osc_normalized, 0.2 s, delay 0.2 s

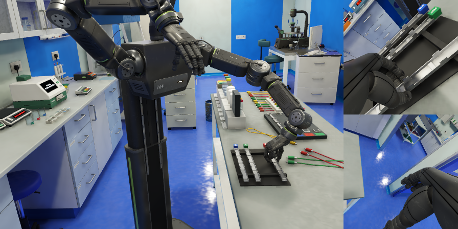R 507 -274 482, 0 0 -100, 100 0 0, 81, tips 13 -10 103, 18 89 104, 3 90 105, -11 90 102, -24 88 86. L 510 200 26, 4 3 -100, 72 70 5, 14, tips 13 -26 104, 20 -53 105, 6 -53 105, -8 -34 51, -17 -33 47. Base. Camera 1050 -807 614, -72 62 -32, 67 74 -6

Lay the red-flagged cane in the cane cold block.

[0.000, 0.000, 0.000, 0.000, 0.000, 0.000, -1.00, 0.000, 0.000, 0.000, 0.000, 0.000, 0.000, 0.000, 0.000, 0.000, 0.000, 0.000, 0.000, 0.000, 0.000, 0.000, -0.016, 0.071, 0.136, 0.001, -0.003, 0.199, 0.99, 0.000, 0.000, 0.000, 0.000, 0.000, 0.000, 0.000, 0.000, 0.000, 0.001, -0.005, -0.006, 0.000, 0.000, 0.000, 0.000, 0.000, 0.000]
